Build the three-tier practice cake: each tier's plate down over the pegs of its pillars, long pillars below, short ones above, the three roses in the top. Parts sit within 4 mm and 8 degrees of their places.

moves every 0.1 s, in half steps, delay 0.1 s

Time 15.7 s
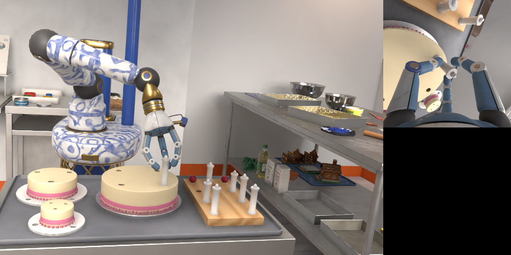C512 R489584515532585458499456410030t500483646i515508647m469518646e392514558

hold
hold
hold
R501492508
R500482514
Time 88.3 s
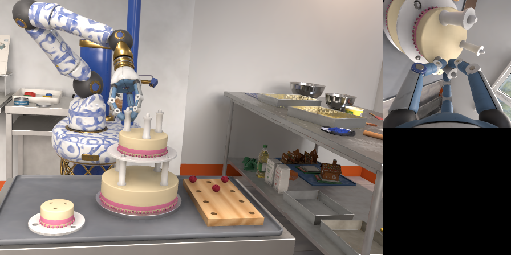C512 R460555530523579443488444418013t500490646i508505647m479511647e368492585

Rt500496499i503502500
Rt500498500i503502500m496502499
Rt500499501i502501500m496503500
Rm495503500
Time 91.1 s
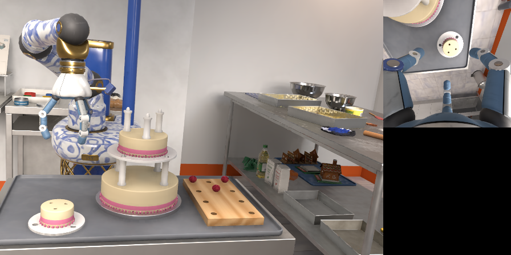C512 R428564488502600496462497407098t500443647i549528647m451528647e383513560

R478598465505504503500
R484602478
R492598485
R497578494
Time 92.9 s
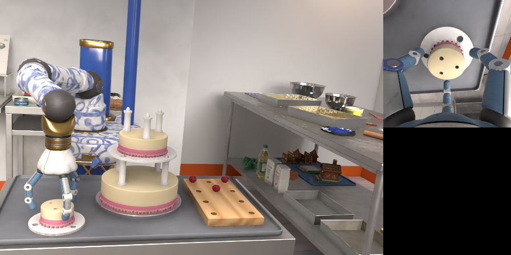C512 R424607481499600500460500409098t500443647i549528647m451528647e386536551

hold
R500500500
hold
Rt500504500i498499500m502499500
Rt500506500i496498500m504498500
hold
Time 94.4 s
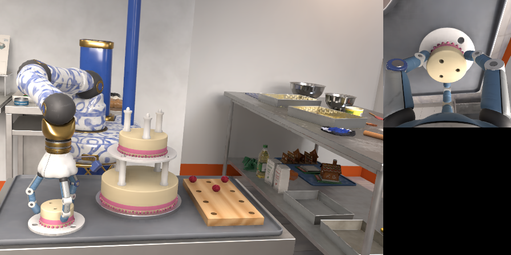C512 R424608481499600500459500409075t500453647i539523647m461522647e385536551

Rt500507499i490494498m509495498
Rt500512499i485491497m514492497
R500494500t500512498i485491497m514492497
R500474500m514492497
R500450500
R500422502
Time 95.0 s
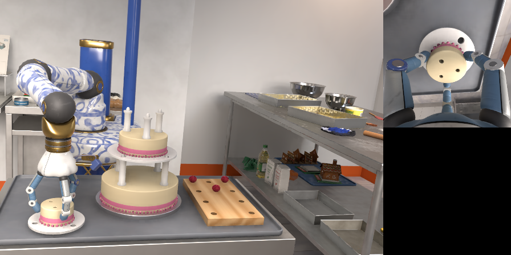C512 R424606481499600500460500409073t500455646i538522647m462522646e386535552

R503400504
R505390505502500502500
R507390509
R514392512
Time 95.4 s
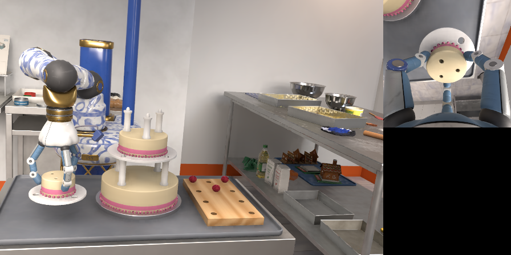C512 R424583482499600501459500409072t500455646i538522647m462522646e389523554

R515394516500498500500
R519406519500488500500
R521418521500476500500
R524428525500466500500
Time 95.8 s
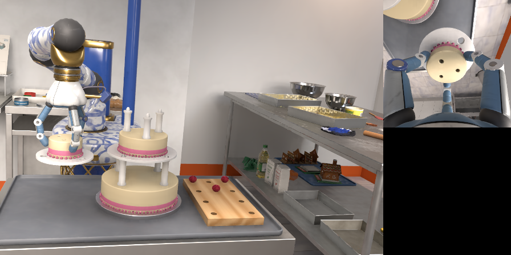C512 R427563485499600500463500407072t500455646i538522647m462522646e393516556

R527438528500462500500
R529448530500462500500
R531456532500464500500
R534464535500464500500
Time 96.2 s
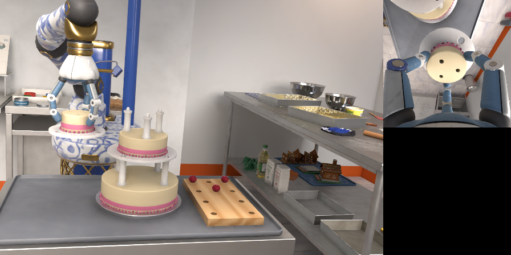C512 R433550490499600500489500401072t500455646i538522647m462522646e396510559

R536468539500462500500i486490497m515492497
R539470541500462500500
R538474539500464500500
R536474539502464500500e505494503
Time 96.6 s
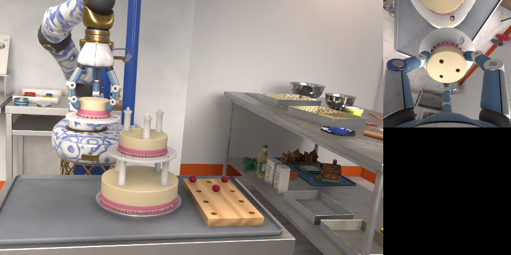C512 R443542500499600499521499402072t500455646i538521647m462522647e397505562

R536476539502462498500e504496501
R536478535500462498500
R534478535500464500500
R532482534502464500500
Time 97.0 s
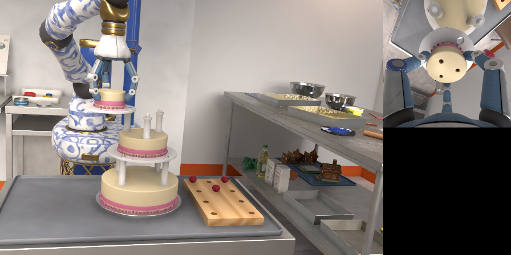C512 R451537507500600499548499412072t500455646i538521647m462522647e398503563

R531486530502464500500
R533486531500468500500
R538488537500474498500
R538498537500484498500
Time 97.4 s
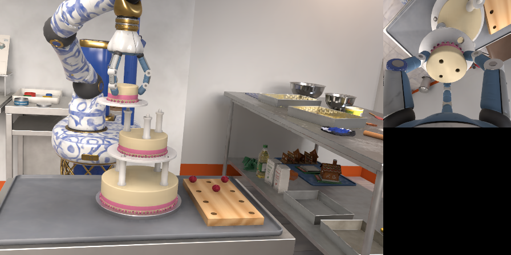C512 R458534515500600499568499427072t500455646i538521647m462522647e401502563

R531508532
R519506517
hold
R500500500
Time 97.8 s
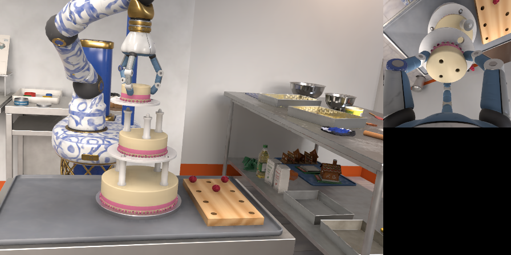C512 R464535520500600499572499430072t500455646i538521647m462522647e402501563

hold
R503500504
R516506514502500502500
R532512523503500504500m513491497
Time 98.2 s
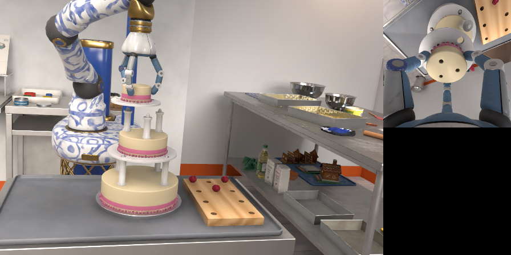C512 R464535520501600499572499430072t500455646i538521647m462522647e402501563

R532518521
R521522515
R509518507
R502512502
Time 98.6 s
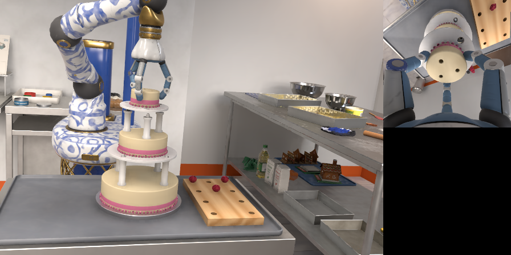C512 R470539524499600500572501430072t500455646i538521647m462521647e405503562

R500510500
R498510500
R500508500
R500506500
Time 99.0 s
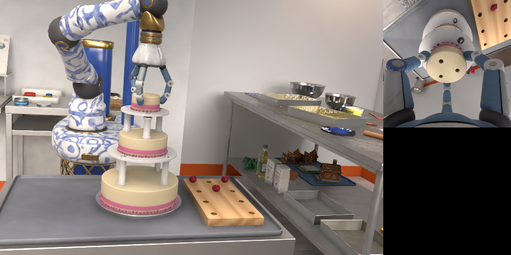C512 R470542524499600500572501430072t500455646i538521647m462521647e404503562

R500504500
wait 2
Rt500506499i493496499m507496499
Rt500501500i500500501m500500501
Rt500499500i501500500m499500500
Rt500498500i501501500m499501500
Rt500498500i502501500m498501500
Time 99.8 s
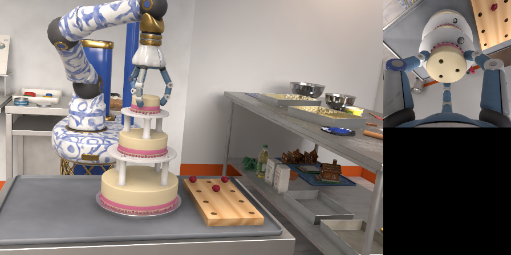C512 R471542524499600500572501430076t500453646i540522647m460522647e403504562

Rt500497500i502501500m498501500
Rt500492500i507505500m493504500
Rt500492500i509506500m491505500
Rt500494500
hold
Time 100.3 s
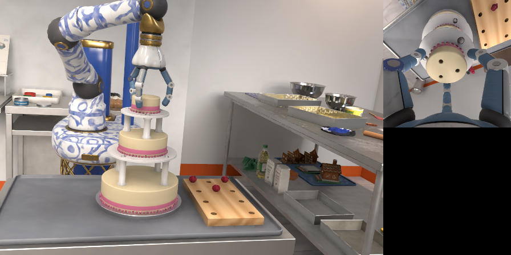C512 R471543524499600500572501430095t500444647i548528647m452527647e403504562

hold
hold
R500490500
R500472500
R500458500
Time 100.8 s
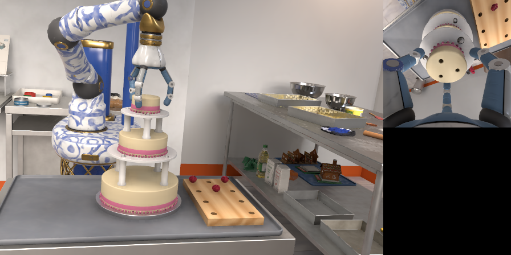C512 R470541524499600500572501430098t500443647i549528647m451528647e404503562

R500454502
R500464502
R498484500
R500496500
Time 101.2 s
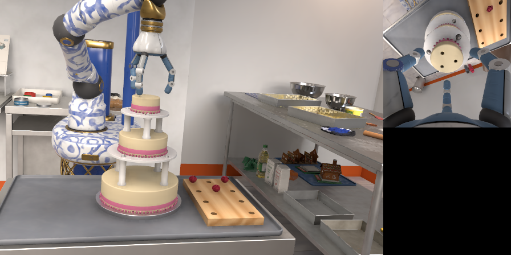C512 R470533524499600500572501430098t500443647i549528647m451528647e407500564

hold
hold
hold
R516498514t500504500i499499500m502499500
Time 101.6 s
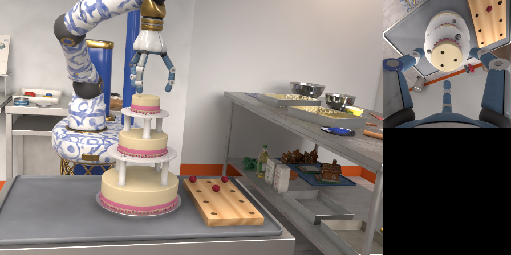C512 R471533524499600500572501430098t500443647i549528647m451528647e407500564

R535496533t500509500i494496500m507497500
R557498552t500512500i491495500m510495500
R571502564t500510500i490495500m510494500
R577506569t500511500i490494500m510494500
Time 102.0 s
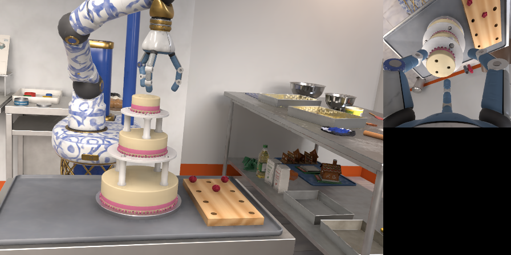C512 R478532531499600500572501430084t500451647i545526647m456525647e411499565

R580508571t500511500i490494500m510494500
R575520567t500512500i489494500m511494500
R570536562t500511500i489494500m511494500
R559560552t500505500i495497500m505497500
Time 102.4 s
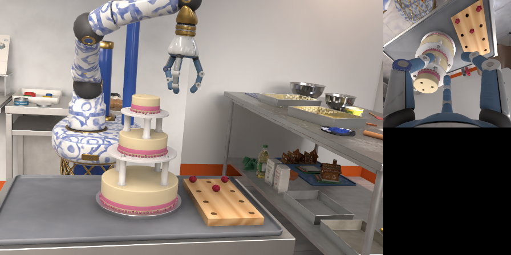C512 R495535546499600500572501430057t500465647i533519647m468518647e422499567

R547578541502498498500t500504500i494497499m505497499
R533592529t500503499i495497498m505497498
R524598523t500509497i489493496m511494496
R517602518t500501500i498499500m501499500
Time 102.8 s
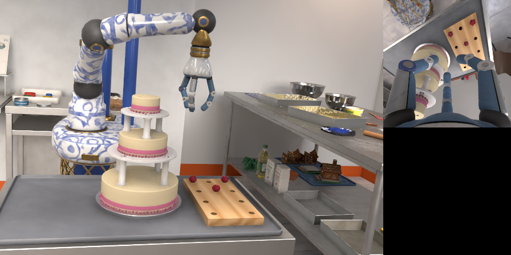C512 R507554556499600500572501431038t500473646i524514646m477513646e428506564

R512602512t500505499i494497498m505497498
R507604507t500496502i504502502m496502502e504546475
R507604507m496502502e504550475
R505602505t500496501
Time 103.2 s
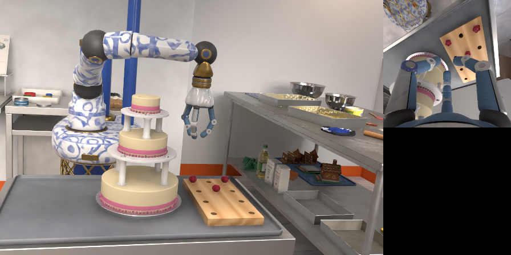C512 R510577558499600500572501431032t500476646i520512645m480512645e429515559

R503598504
R500578502
R498554500
R498526500
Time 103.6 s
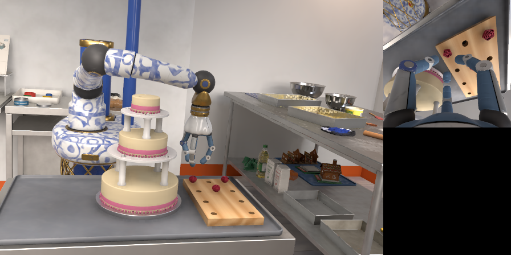C512 R510595559499600500572501431038t500473647i523513647m477513647e431522556

R500508500
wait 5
R500498500
hold
hold
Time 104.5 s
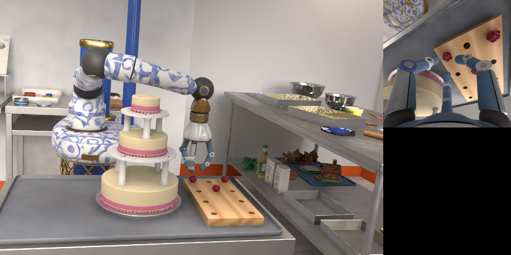C512 R510598559500600500572500431038t500473647i523513647m477513647e431523556

hold
R498520500
R498542500498500500500
R500544500
R500536500
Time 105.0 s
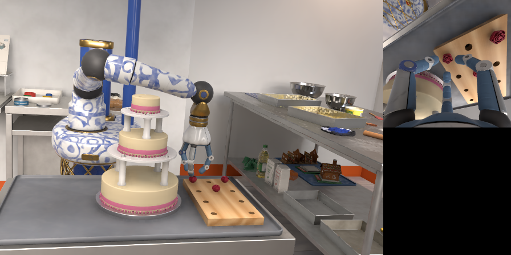C512 R510603558499600500572500431038t500473647i523513647m477513647e431525555

R500520500
hold
hold
R498500500
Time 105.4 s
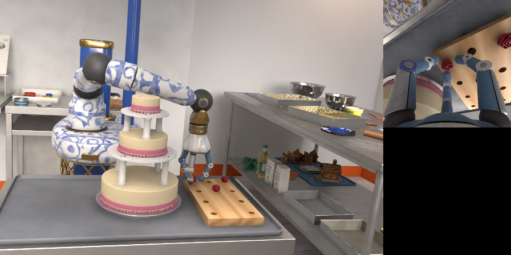C512 R510608559499600499572500431038t500473647i523513647m477513647e432527555

Rt500503500i497499500m503499500
Rt500505500i496498500m505497500
Rt500505500i496498500
Rt500505500i496497500m505497500
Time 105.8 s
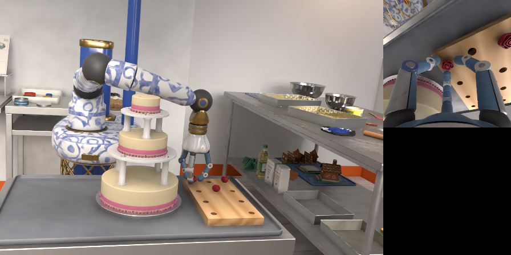C512 R510608559499600499572500431030t500477647i520512647m480511647e432527555

Rt500505500i496497500m505497500
Rt500501499i499499499m502499499
Rt500507497i491495496m509495495
Rt500514494i482490491m517490490
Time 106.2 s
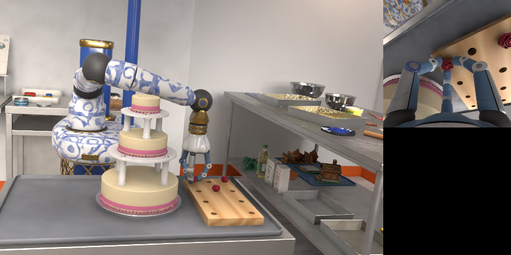C512 R510608559499600499572500431023t500480646i518510646m484509647e432527555

R500494500t500519491i476486485m524486485
R500474500t500519491i476486485m524487485
R500448500t500517491i478487486m523488486
R500420498t500516492i480487487m521489487
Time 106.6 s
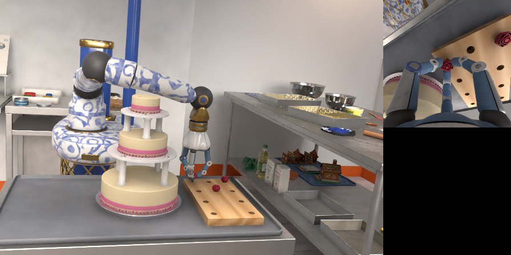C512 R510602559500600499572500431018t500483646i515509646m485508645e431524556

R497400496t500515492i481488488m520489488e488460512
R495390495i481488489m519490489
R491390493t500514493i482489489
R488390488
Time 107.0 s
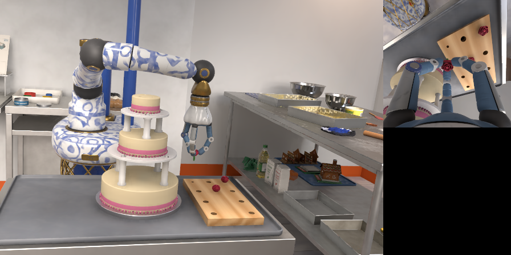C512 R509579558500600499572500431019t500483646i515509646m485508645e428514559

R485392482500502500500m518490490
R478394477500508500500
R471396470500514502500i483489490
R463406459500520502500t500513493m518491490
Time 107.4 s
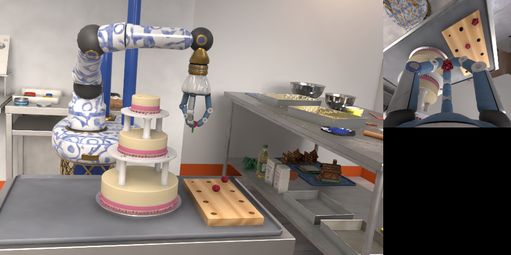C512 R504556553500600500568500427019t500483646i515509646m485508646e425505563

R456414450500522500500
R447424444498522502500
R442432438498524502500
R439436435500524502500
